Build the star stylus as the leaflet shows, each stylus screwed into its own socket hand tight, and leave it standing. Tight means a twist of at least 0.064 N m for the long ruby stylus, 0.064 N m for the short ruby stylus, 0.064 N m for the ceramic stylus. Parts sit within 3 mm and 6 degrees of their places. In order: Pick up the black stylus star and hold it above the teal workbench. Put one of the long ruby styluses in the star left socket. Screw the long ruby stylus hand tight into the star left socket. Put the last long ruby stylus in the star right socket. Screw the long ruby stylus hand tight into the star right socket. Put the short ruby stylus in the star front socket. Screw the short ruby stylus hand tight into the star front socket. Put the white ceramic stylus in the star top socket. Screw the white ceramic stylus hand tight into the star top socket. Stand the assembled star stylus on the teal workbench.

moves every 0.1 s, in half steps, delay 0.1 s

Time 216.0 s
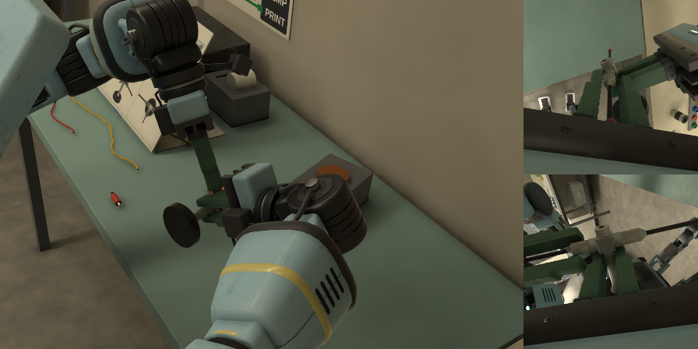C535 R490629414434548558536588468012e486615316 L493622416535588468521460411021e433613486

L501500502459396537500
L501500502457396538500
L500500500457394536500
L498500501457394536500
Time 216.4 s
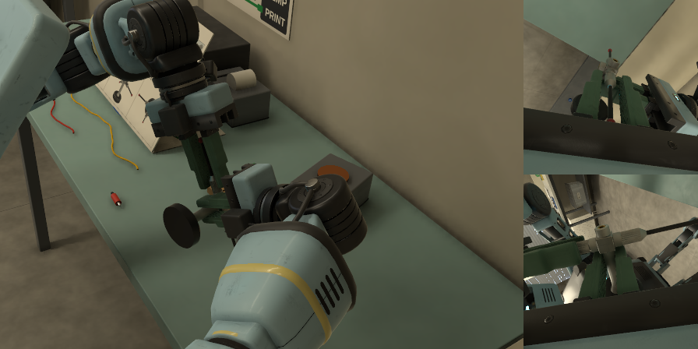C535 R490629414434548558536588468012e486615316 L494622416535588469584456468021e433612486

L498500501457394538500e491486504
L500500500457394538500
L499498498457394536500
L500500500457394536500
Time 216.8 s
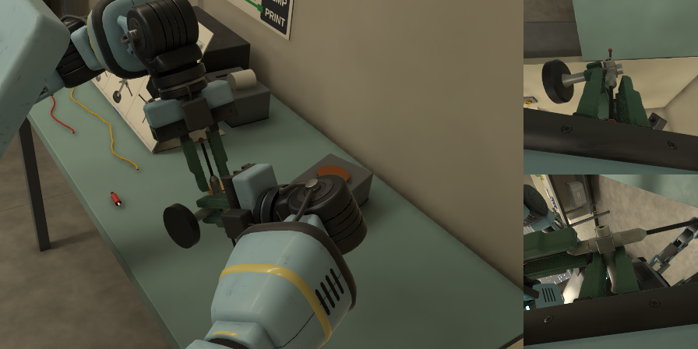C535 R490629414434548558536588468012e486615316 L493622416535588468585484550021e431609487

L500500500457394538500
L500500500457396538500
L500500500459396537500
L500500500459394537500e488482503
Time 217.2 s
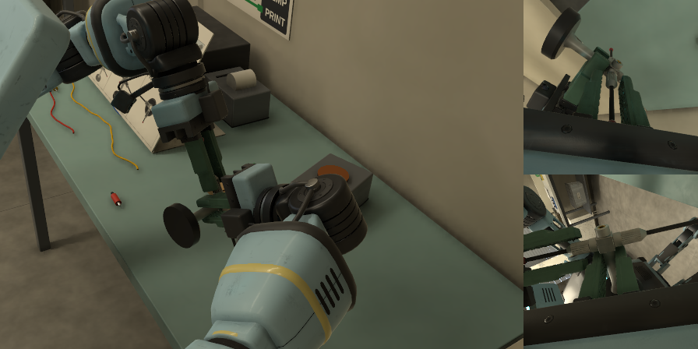C535 R490629414434548558536588468012e486615316 L493622416535588468512529595021e430607487

L500500500457394538500
L498498501457394536500
L498500501457392538500
L500500500457394538500
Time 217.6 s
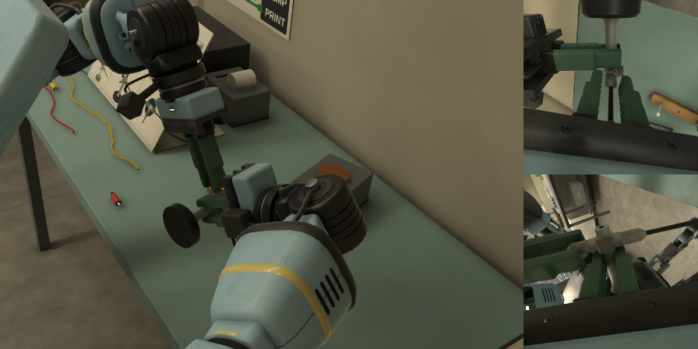C535 R490629414434548558536588468012e486615316 L493622416535588468443547567021e428604488

L500500500457394538500
L500500500459396535500e487478499
L500498500460402534488
L500500500486464513500
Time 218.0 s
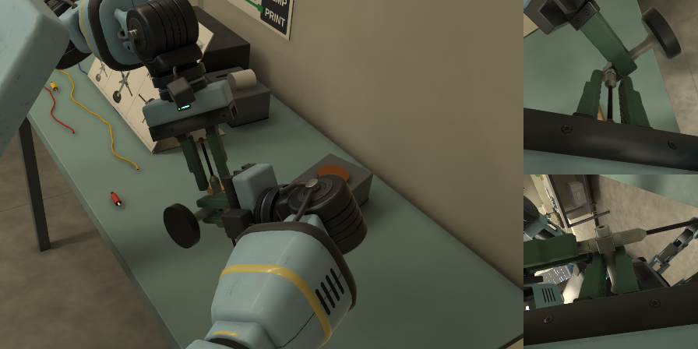C535 R490629414434548558536588468012e486615316 L493622416535588469407530480021e425599488

L500500500519548483500
L500500500538596466500
L500500500543604462500
L499500498543604464500
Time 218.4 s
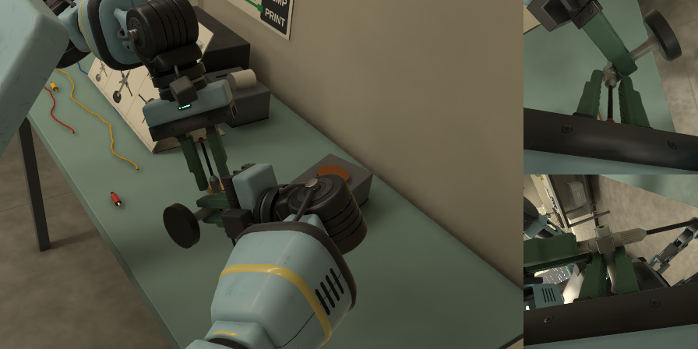C535 R490629414434548558536588468012e486615316 L493622416535588468408539508021e426601488

L499500498543606464500
L499500498543606462500
L500502500543608462500
L500500500543606462500
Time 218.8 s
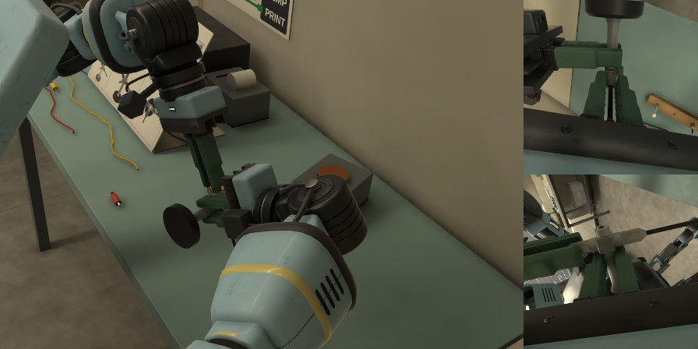C535 R490629414434548558536588468012e486615316 L493621416535588469457545578012e429605488

L500500500543606462500
L499500498543606464500
L500500500543606464500e504506498
L500500500541606463500
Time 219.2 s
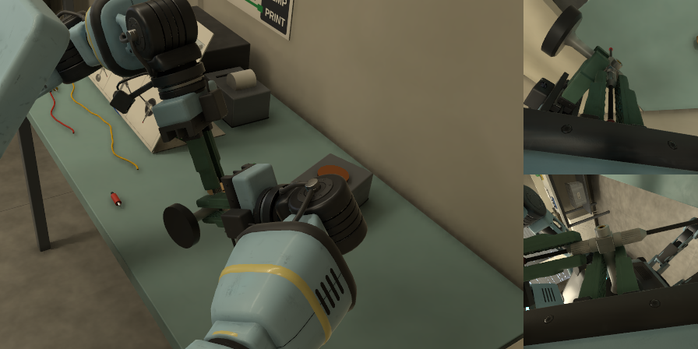C535 R490629414434548558536588468012e486615316 L493621416535588469538517591012e431608487

L500500500543606462500
L500500500543606462500
L499500498543606462500
L499500498543606464500
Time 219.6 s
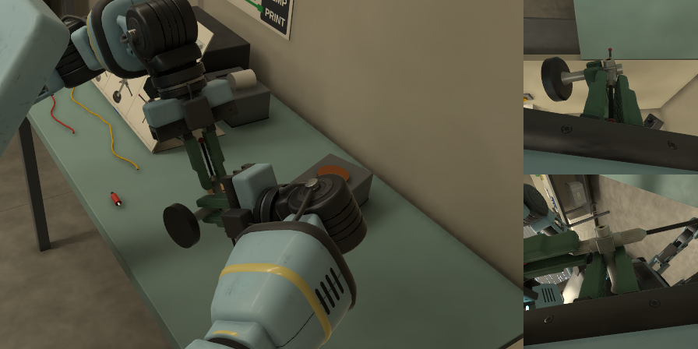C535 R490629414434548558536588468012e486615316 L493621417535588468591476535012e432610487

L499500498543604464500
L499500498543606462500
L500500500541606463500
L500500500541604465500
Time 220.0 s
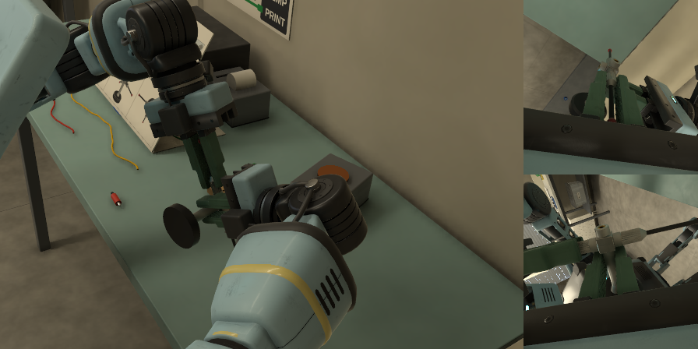C535 R490629414434548558536588468012e486615316 L493622416535588469575453453013e433612486

L500500500541602465500
L500500500541602463500
L500500500541602463500
L500500500541600465500
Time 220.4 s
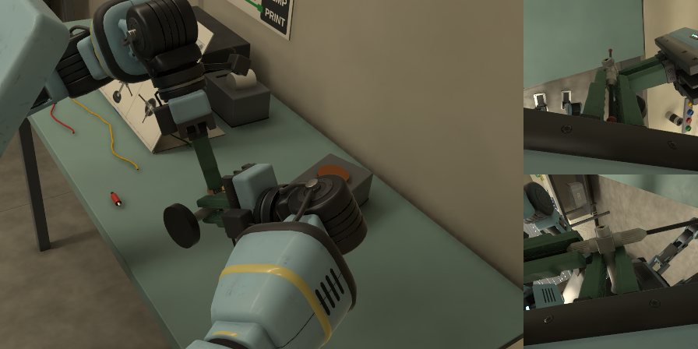C535 R490629414435548558536588468012e486615316 L493622416535588468505464407013e434614486

L499500498541602465500
L499500498523556482514
L499500498489474509508
L500500500467416529500e494490502
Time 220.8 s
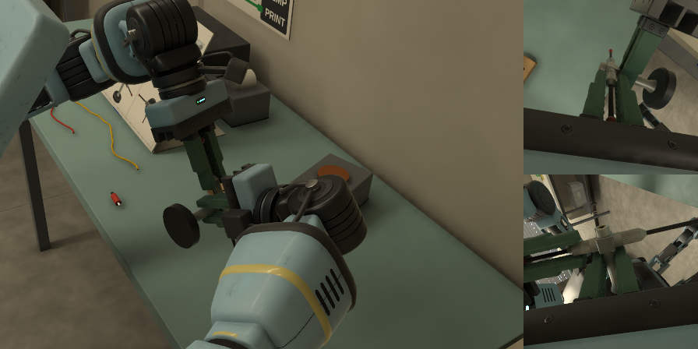C535 R490629414434548558536588468012e486615316 L493622416535588468443493418019e435615485

L501500502459396535500
L500500500457394538500
L500500500457394538500
L500500500467418529479
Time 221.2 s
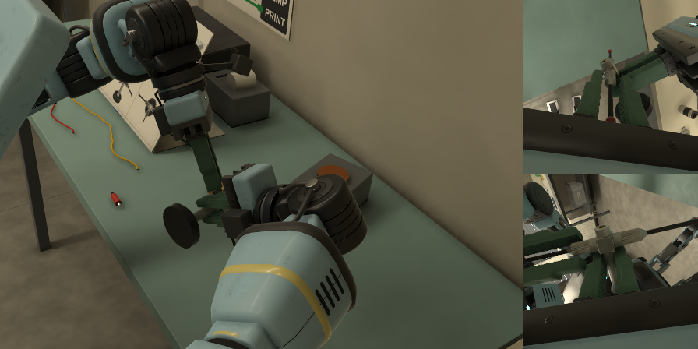C535 R490629414434548558536588468012e486615316 L493622416535588469513462408021e434614486

L500500500484460513500
hold
hold
L500500500509524492500
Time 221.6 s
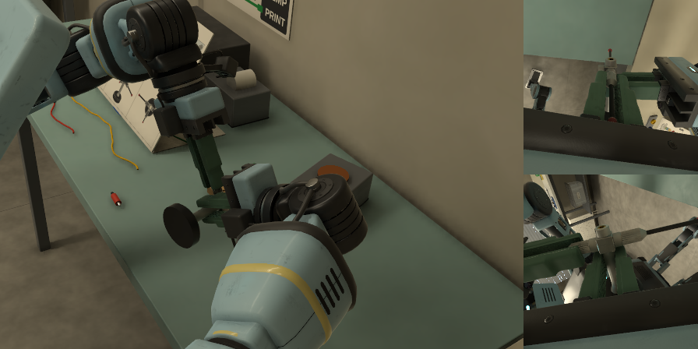C535 R490629414434548558536588468012e486615316 L493622416535588469550454427012e434613486

L500500500525566476500
L500500500538596466500
L500500500543604462500
L499498498543606462500
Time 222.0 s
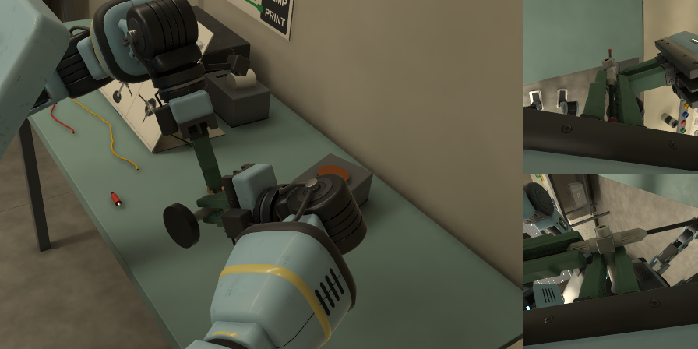C535 R490629414435548558536587468012e486615316 L493622416535588468509463408012e434614486

L499500498543606464500
L499500498533584471500
L500500500516542487500
L500500500505512496500
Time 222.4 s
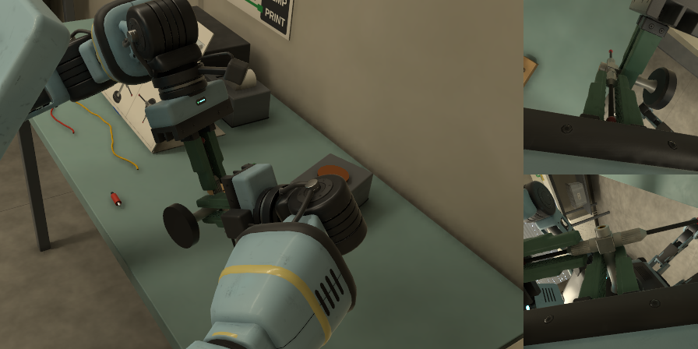C535 R490629413435548558536588468012e486615316 L493622416535588468438496421012e435615485

hold
hold
L499500498500500500518
hold
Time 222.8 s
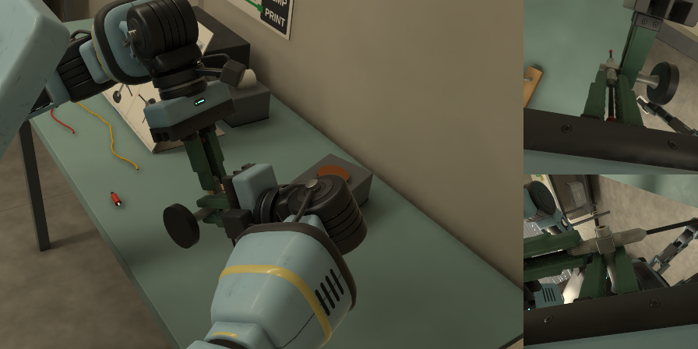C535 R490629414435548558536588468012e486615316 L493622416535588469434499425012e435615485

hold
hold
L497492503
L492480508
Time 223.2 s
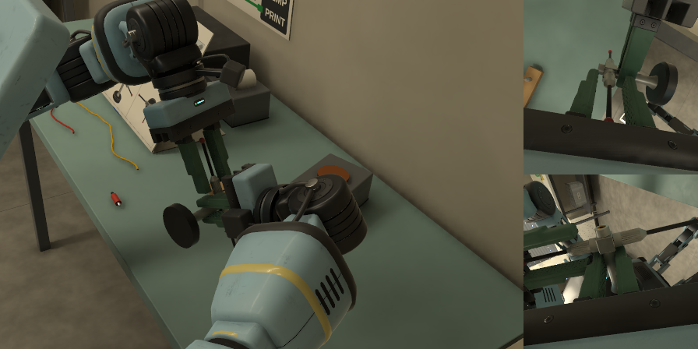C535 R490629414434548558536588468012e486615316 L493622416535588469434499425030e435615485

L483458516
L473434524
L470422530498496501500e476452506
L470424537497490503500
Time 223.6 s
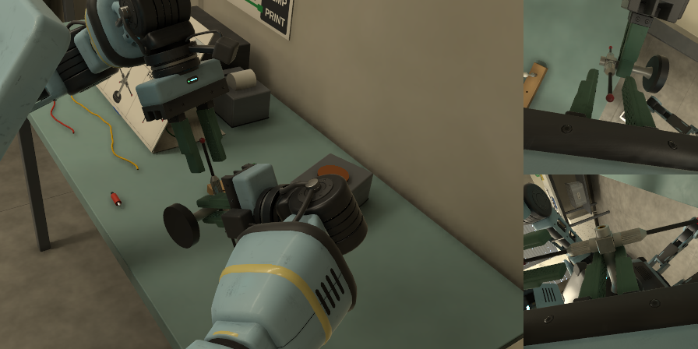C535 R490629414434548558536588468012e486615316 L490613419535588468434499425030e433611486

L481452547494476511500
L497494558490456522500
R504494500505498502500 L510532570485434530500
R511482500514496503500 L521556578482418534500
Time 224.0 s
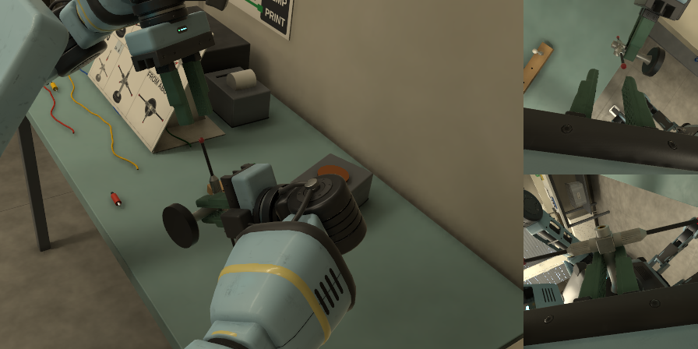C535 R490629414434548558536588468012e486615316 L486603429533590471450490414030e428605488

R521466498533492506500 L524566581483412536500e478510535
R531446496551488508500 L524570581485410535500e478504531
R541434493565488509500 L525566583486408532500
R545428494571492509500 L525570583489408531500
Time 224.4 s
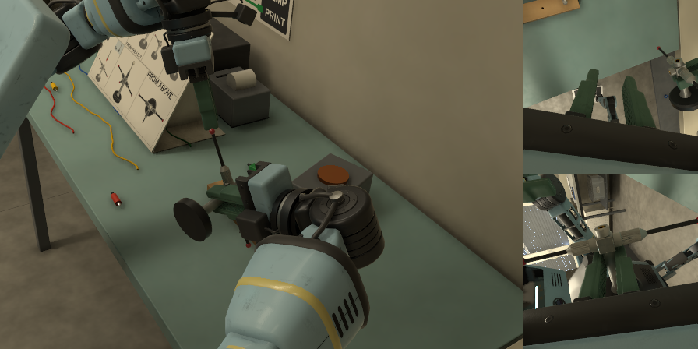C535 R494622413429532563534594491012e488621317 L491616446525594478515474405030e424607496

R548426495574496510500 L523570584490406528500
R547424493574500510500 L522568582494404527500
R547426493571506509500 L523568579495404524500
R548430490569510509500e504526540 L521572574497404523500
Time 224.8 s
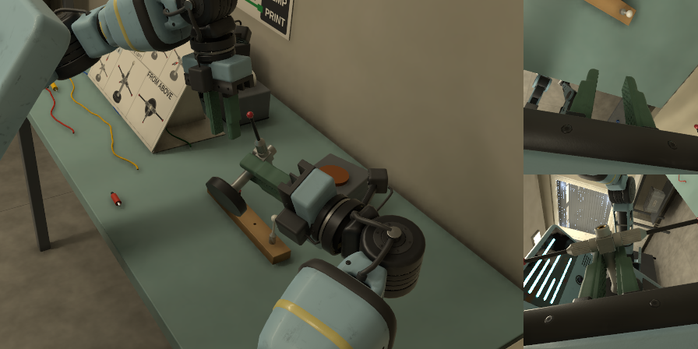C535 R504606412426491566527586543012e490631324 L496631464516598486578478441030e424613499

R542440491559510510500 L518578568500404520500
R528458494540510507500 L516584558503406518500
R515476496524506505500 L513588551504406515500e507524501
R506488498510502502500 L513586545506410513500
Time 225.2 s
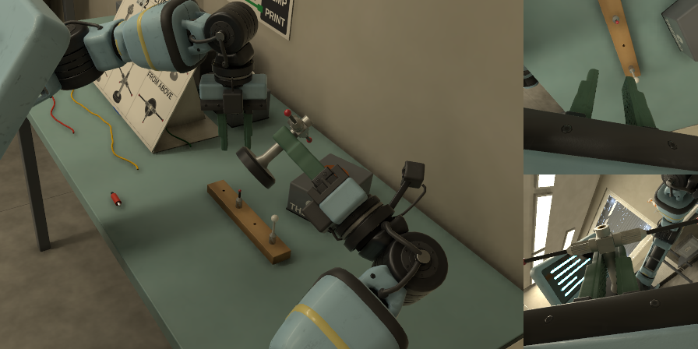C535 R513593410432459561527563573012e490636331 L500648479507600493599493508030e425619500

R500496500 L509572537505424511500
L505550526505446507500
L503526516503470503500
L501510506503488501500
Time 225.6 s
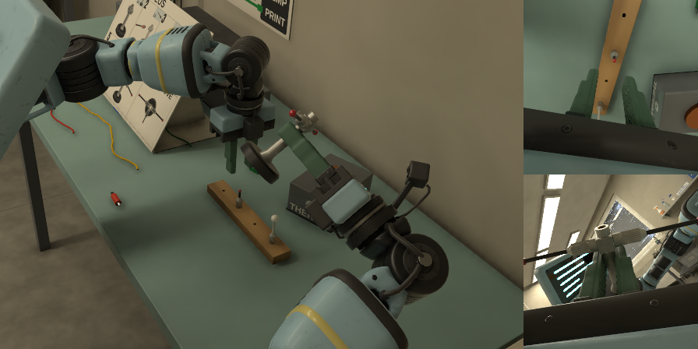C535 R514592410433456559527560575012e490636332 L503664487500600499580500560030e427623500

L500502500
hold
hold
L500508500
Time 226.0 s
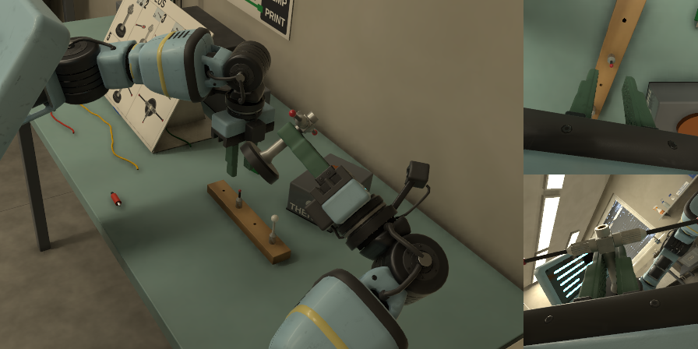C535 R514592410433456559527560575012e490636332 L503665488500600500577500564030e428624499

L502522499
L502542499
L502556499
L502562499
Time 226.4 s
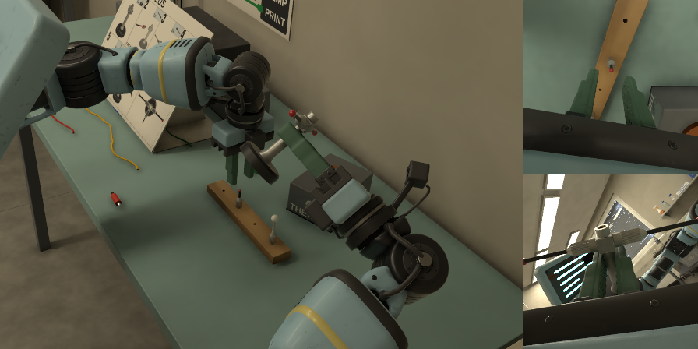C535 R514592410433456559527560575012e490636332 L503672488500600500577500564030e428626500

L500560500
L500548500
L500534500
L500522500
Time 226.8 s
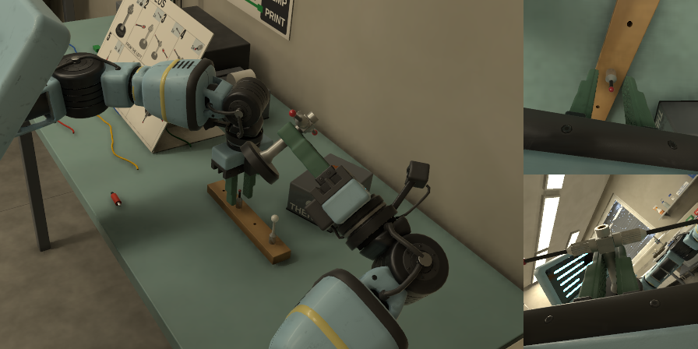C535 R514592410433456559527560575012e490636332 L503683488500600500577500564030e428632501

L500514500
hold
hold
hold
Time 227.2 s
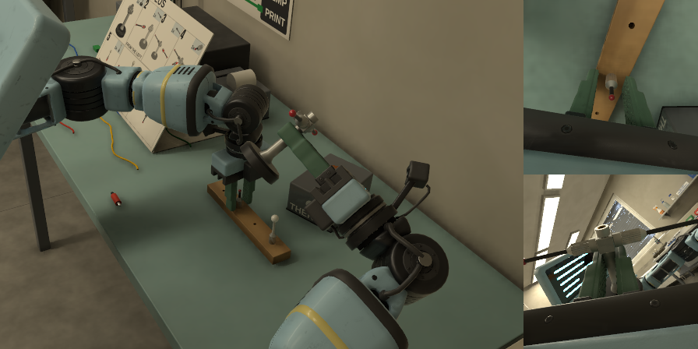C535 R514592410433456559527560575012e490636332 L503686488500600500577500564030e427634502

L498500501500500500489
L497500503500500500479
hold
hold
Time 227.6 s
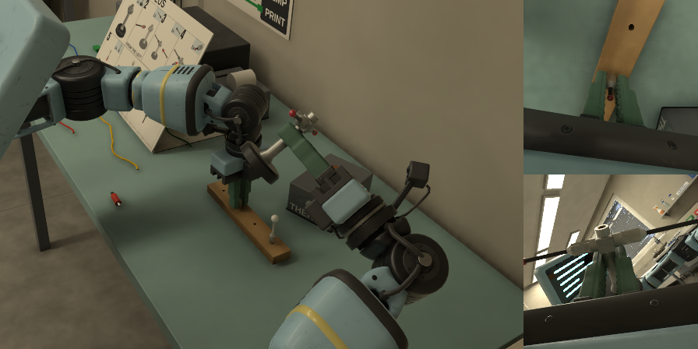C535 R514592410433456559527560575012e490636332 L503686488500600500577500564012e427634502

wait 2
L500492500
L500482500
L500456500
L500430500
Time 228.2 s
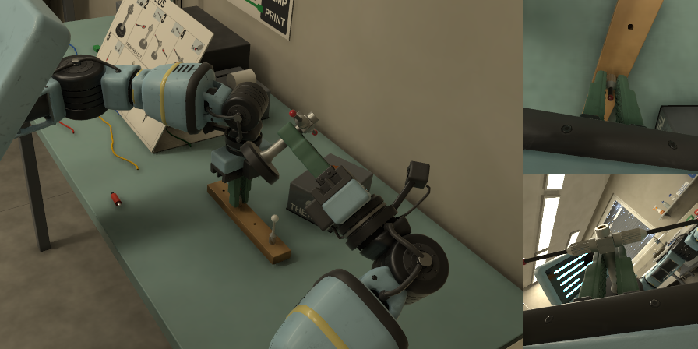C535 R514592410433456559527560575012e490636332 L503684488500600500577500564012e427633502

L501406497497494499500
L501394493496488495500
L502388488492476492500
L502388484489464489500
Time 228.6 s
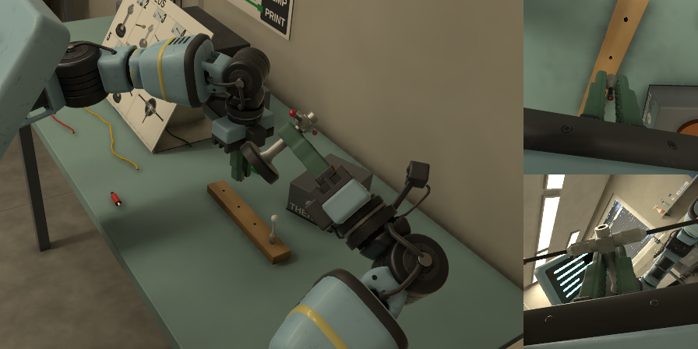C535 R514592410433456559527560575012e490636332 L503665488502600499574500567012e427625500

L503386481486456488500
L504388479482452488500
L504386479480452489500e490446482
L504386479480452489500
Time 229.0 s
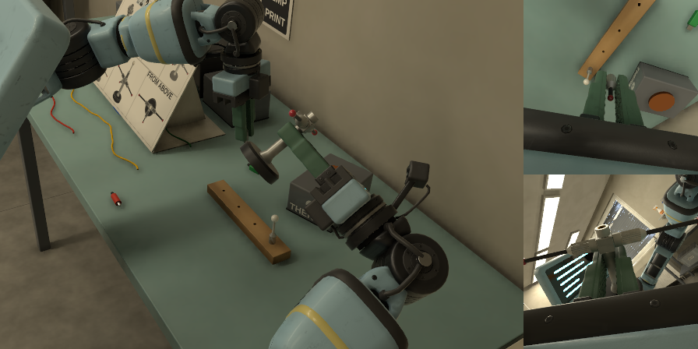C535 R514592410433456559527560575012e490636332 L504638483513599489546504589012e426611496

L504386479478454490500
L505388476476452491500
L504396468473450492500
L504406453469446494500
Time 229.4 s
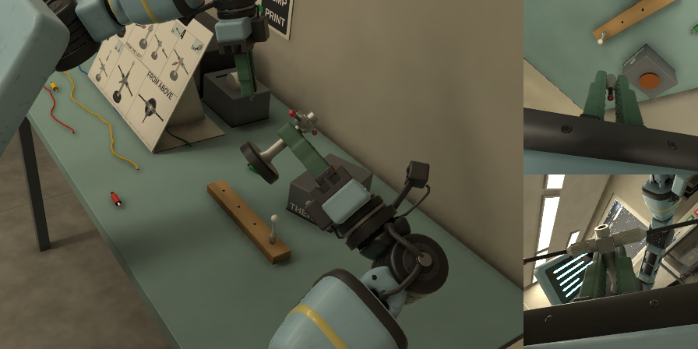C535 R514592410433456559527560575012e490636332 L505616479523595480517516597012e425603492

L503426431461440495500
L503444411455436496500
L502454403450436500500
L499456396444436502500
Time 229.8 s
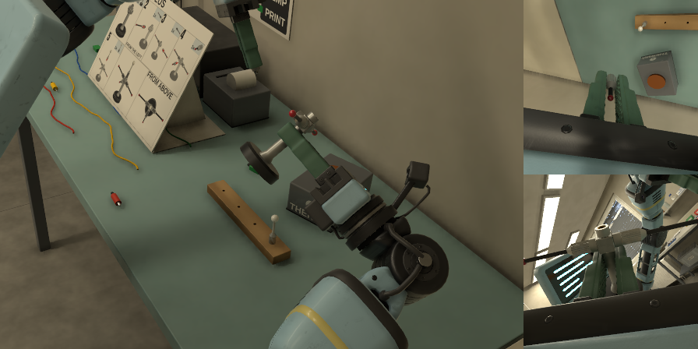C535 R514592410433456559527560575012e490636332 L505599465538587468476542587012e423598490

L499456392439436504500
L500454389435438506500e484490509
L501454391432444509500
L499456392429448511500
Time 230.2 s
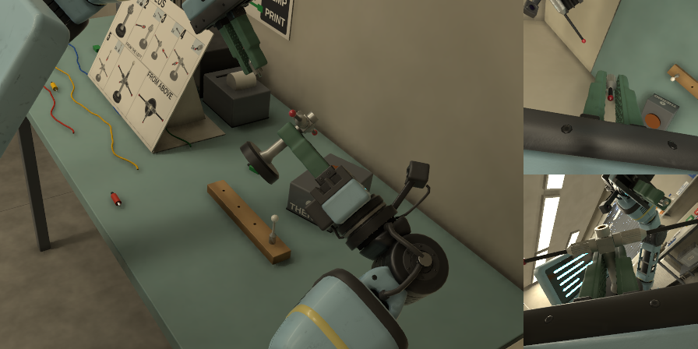C535 R514592410433456559527560575012e490636332 L505590442553572455442570542012e420597493

L507466404433454511500
L515480419442464512500
L526500439454474509500
L532514458466482508500
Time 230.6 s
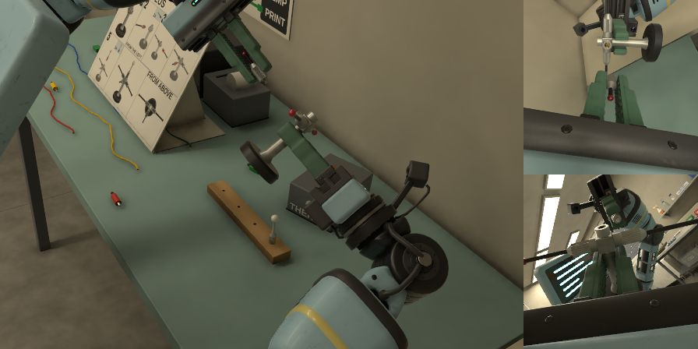C535 R513592410433456559527560575012e490636332 L506582421565553445430570485012e420595491

L529516472476488506500
L522510484486492502500
L509506492492496501500
hold
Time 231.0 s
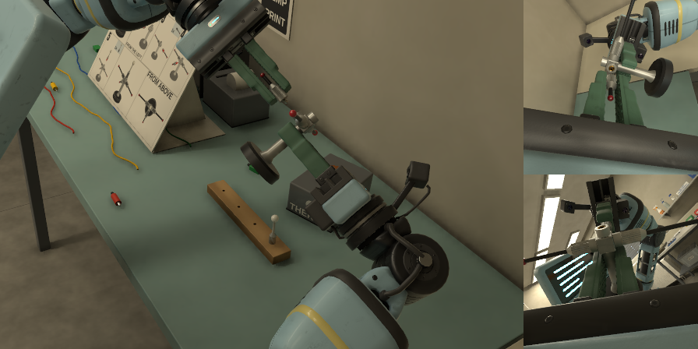C535 R514592410433456559527560575012e490636332 L513585414569545443430562465012e423597489

hold
hold
L503502497503502503500
L508502492505504507500
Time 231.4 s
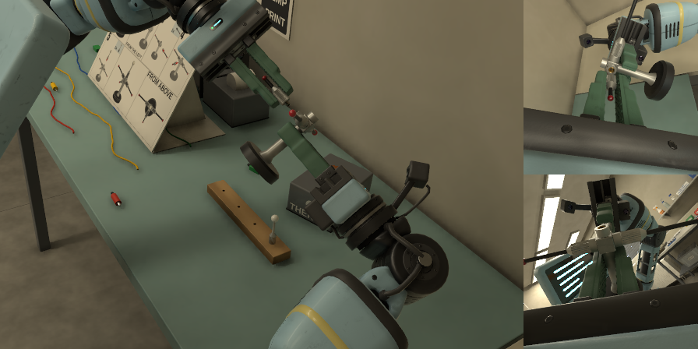C535 R514592410433456559527560575012e490636332 L513585414568545443429561464012e423597489

L509504490502504506500
L509506492
L507506495
L505504496
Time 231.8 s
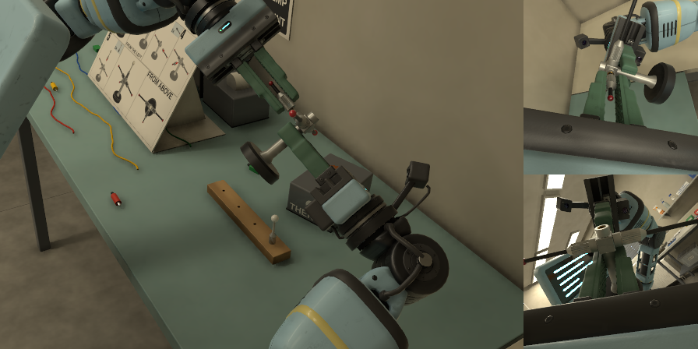C535 R514592410433456559527560575012e490636332 L515586412566548442427559467012e425597486

L507504495
L508504494497498503500
L505502496483488516500
L501502497468476527500
